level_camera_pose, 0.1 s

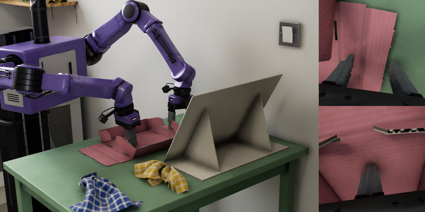R -117 668 1793, 16 98 12, -61 0 79, 0. L 61 657 1934, -9 99 -7, 83 11 55, 70. Base. Camera 685, -1 28 96, 100 3 0
R471667698516598512439500579000 L515664733491599493583511555070 B500500500

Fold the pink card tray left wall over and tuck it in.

R471670698516598513439500579000 L515667733495600497583506556070
